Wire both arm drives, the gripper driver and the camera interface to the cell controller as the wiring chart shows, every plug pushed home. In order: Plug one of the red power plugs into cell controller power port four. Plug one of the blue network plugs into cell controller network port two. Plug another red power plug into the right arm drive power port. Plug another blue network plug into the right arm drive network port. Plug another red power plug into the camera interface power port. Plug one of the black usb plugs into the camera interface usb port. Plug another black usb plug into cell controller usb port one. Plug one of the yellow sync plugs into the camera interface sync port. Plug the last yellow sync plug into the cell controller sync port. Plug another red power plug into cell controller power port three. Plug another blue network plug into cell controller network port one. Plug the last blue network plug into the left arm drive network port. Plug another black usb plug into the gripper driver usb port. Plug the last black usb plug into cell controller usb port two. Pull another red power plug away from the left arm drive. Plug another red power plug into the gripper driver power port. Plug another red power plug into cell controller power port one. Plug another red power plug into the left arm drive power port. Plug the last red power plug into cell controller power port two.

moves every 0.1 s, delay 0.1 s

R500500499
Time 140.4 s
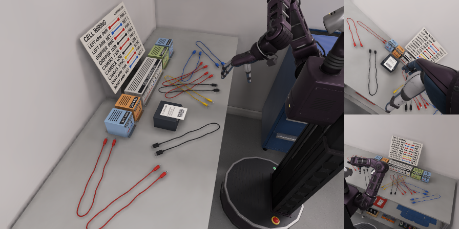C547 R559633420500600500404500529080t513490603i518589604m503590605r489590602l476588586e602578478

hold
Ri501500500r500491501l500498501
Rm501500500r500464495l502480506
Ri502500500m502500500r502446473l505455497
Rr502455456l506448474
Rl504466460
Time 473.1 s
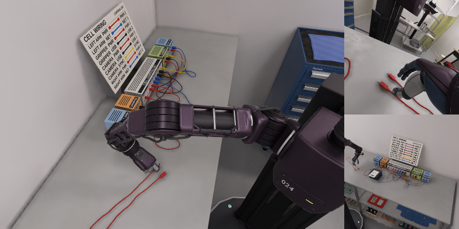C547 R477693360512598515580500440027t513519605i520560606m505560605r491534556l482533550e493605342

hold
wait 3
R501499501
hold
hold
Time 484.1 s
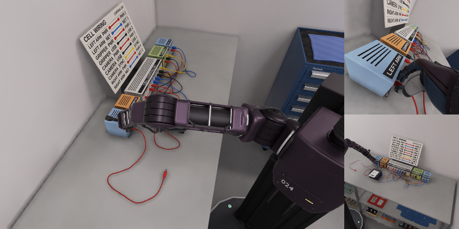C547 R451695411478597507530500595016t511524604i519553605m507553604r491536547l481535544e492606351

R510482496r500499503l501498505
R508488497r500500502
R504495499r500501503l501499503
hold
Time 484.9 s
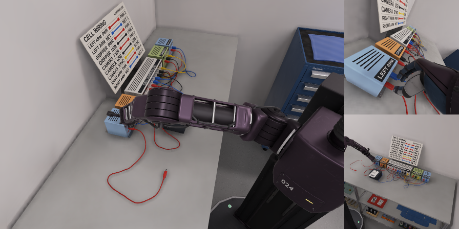C547 R454689411478597507530500595018t512524605i520555606m506554605r492534555l482533550e493601349

R523490480500514499500i500503500
R533487471500517499500
R541484465500518500500t500499500
R544483462500519500500
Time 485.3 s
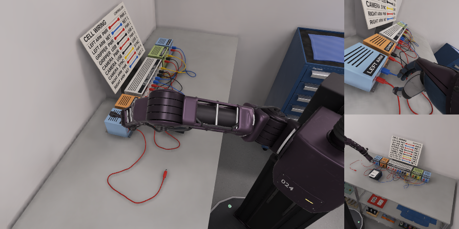C547 R464685403481598511547500588024t513521605i520558606m506558605r492534555l482533550e497595339

R545483462500520500500
R544484463499520499500
R544484462499520499500
R543484461499520499500
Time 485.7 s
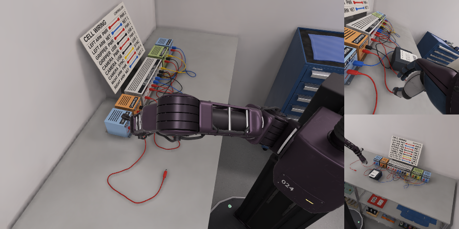C547 R481679388484597515569500572025t513521605i520558606m506558605r492534555l482533550e505587327

R538488460500522499500
R530494458500526499500e513491485
R517504459500529499500
R503513462499531500500
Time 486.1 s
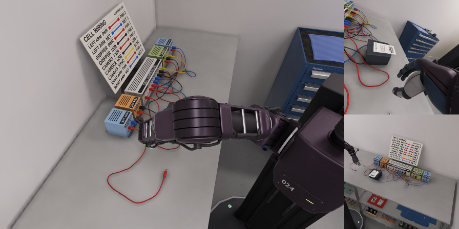C547 R496675373489597520588500547025t513520605i520558606m506558605r492534555l482533550e511583320

R492521466499530500500
R485524467499530500500
R483526469499530500500
R484526472499529500500
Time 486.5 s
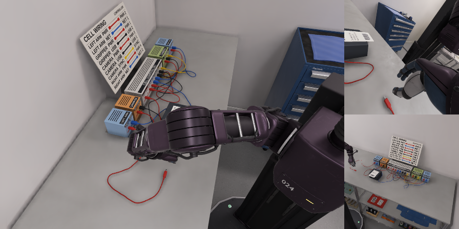C547 R493683360498597522600500508025t513520605i520558606m506558605r492534555l482533550e505592320

R488525479498526500500
R493522488497521501500
R497517495497514501500
hold
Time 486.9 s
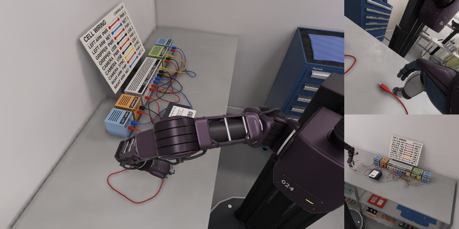C547 R489692352505598520597500476025t513520605i520558606m506558605r492534555l482533550e499601324

hold
hold
hold
hold
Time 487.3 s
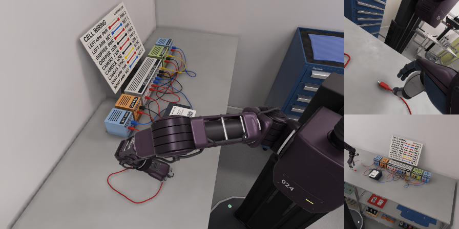C547 R488693352505598519596500473025t513520605i520558606m506558605r492534555l482533550e499601325

R503506504
R504512509499499500500
R505517512
R504518512500498501500
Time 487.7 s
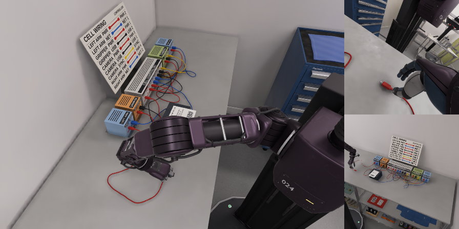C547 R489697355506598518596499474025t513520605i520558606m506558605r492534555l482533550e497604327

R503519508
R503518505e496520498
R502514502e497518497
R501511500
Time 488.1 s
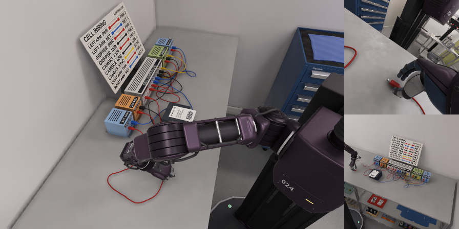C547 R490705358505598518597500475025t513520605i520558606m506558605r492534555l482533550e495610327

R501506499
hold
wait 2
R501501500t500506500i500494500m500495500
R501502501
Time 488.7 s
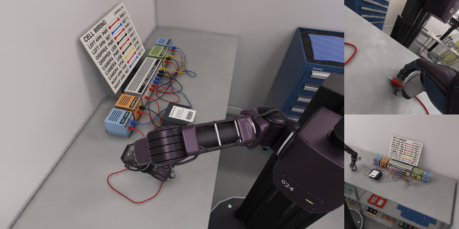C547 R490706358504598518597500475025t513521605i520558606m506558605r492534555l482533550e495612327

Ri500494500m500495500
R501500500t500505500i500493500m500495500
Rt500505500i500494500m500495500
Rt500505500i500493500m500495500
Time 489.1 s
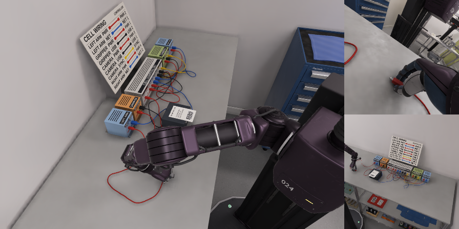C547 R490707358504598518597500475011t513527605i520550606m506552605r492534555l482533550e495612327

Rt500500499i500498499m500494500
Rt500505498i499496498m499498499
Rt501511496i498494497m499497497r500500498l500500499
Rt502517495i498493498m499496497l501500498
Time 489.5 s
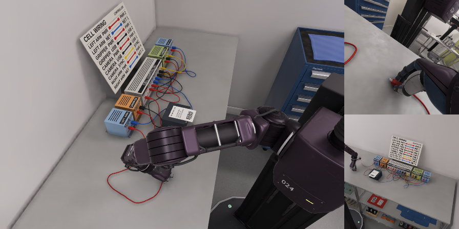C547 R490707358504598518597500475009t513527605i520548606m505549606r492534555l482533550e495612327

Rm500495497r500500497
Ri499492497l501501498
Rt501514495m500494497r500500498l501500498
R501493500r500500498
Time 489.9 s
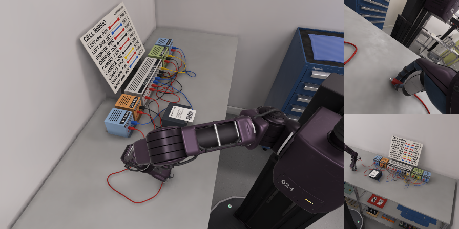C547 R490707358504598518597500475007t513529604i520548606m506549605r492534553l483533547e495612327

R501481501r500500498l500500498
R498472510499496500500
R492470526499489500500t502514495r500500498l500500498
R486476541500483500500
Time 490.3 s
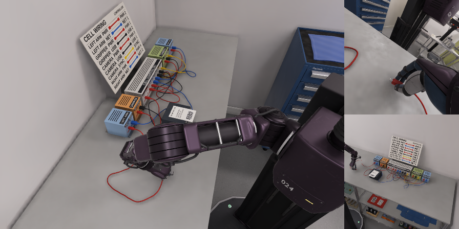C547 R489700360504598518598500479007t512529604i521548606m506550605r492534550l482533545e496606328

R483483550501480500500
R483488552501480500500r500501498l500501499
R482489554501479500500
R483489554500479500500
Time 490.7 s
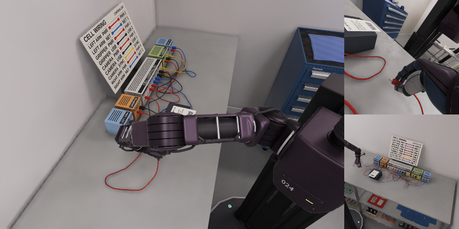C547 R481693380499598518600500505007t512529604i521548606m506549605r492534548l482533544e494606336

R485490554501478500500
R489491555501479501500t503514495r499501499l500501499e496500529
R493493556501479501500
R499494557500480501500
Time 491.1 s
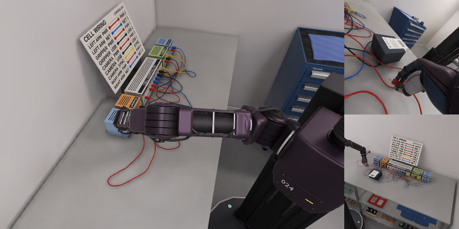C547 R475689401494598517594500533007t513529604i521548606m506549605r492535547l482534543e492606347

R503495558500480501500
R507496558500480501500
R509497557501479501500
R511499556501478500500
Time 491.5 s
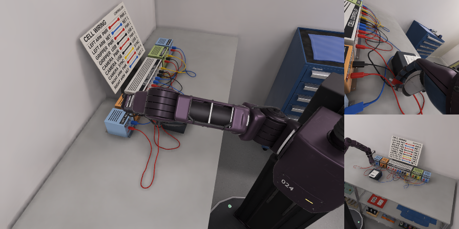C547 R475688424489598514582501557007t513529604i521548606m506549605r491536547l482535543e492605360

R512500556501477500500
R513501557500476501500
R513502556500475501500
R510506555500475501500
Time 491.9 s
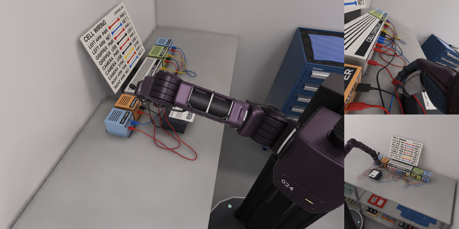C547 R479688447486598510560501580007t513529604i521548606m506549605r491536547l482535543e496604376

R506512552501476501500
R500518543501479501500
R495520530501484501500
R494515517501490501500
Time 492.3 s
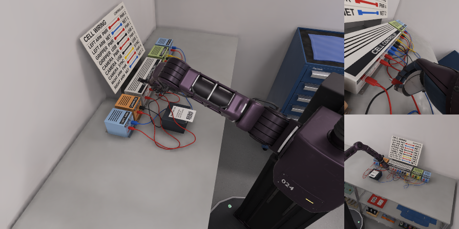C547 R480693466484599505533501594007t513529604i521548606m506549605r491536547l482535543e503610393

R496507506501495501500
R499501500
hold
hold
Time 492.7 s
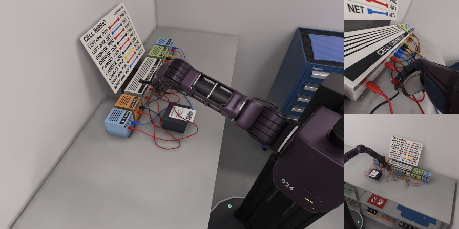C547 R478696469483598505527500596007t513529604i521548606m506549605r491536547l482535543e503612395

hold
hold
Ri497491497m499495498r500501500
hold
hold
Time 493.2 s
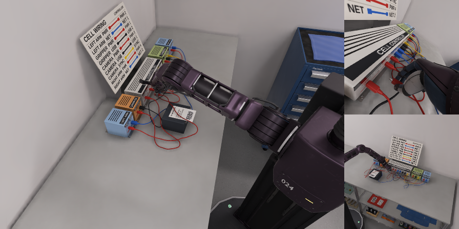C547 R478696469482598505527500596007t513529604i520548606m505549605r491536547l482535543e503612395

hold
hold
R500499498
hold
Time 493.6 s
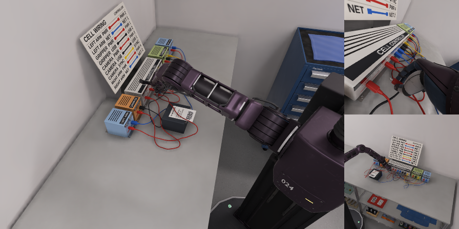C547 R478696469482598505527500596007t513529604i519548606m505549605r491536547l482535543e503612395

hold
hold
R496500501500500501500t500514495
R491501503501500503500
R488502504501499504500
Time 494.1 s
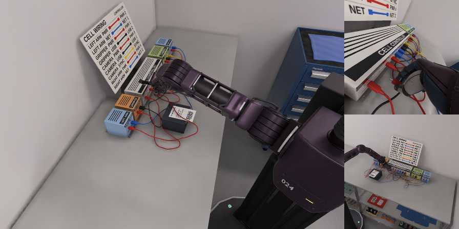C547 R476697469481598505527500596007t513529604i519548606m505549605r491536547l482535543e503613396

R489502504501499504500
R490500502
R492499502501500501500
R493499501
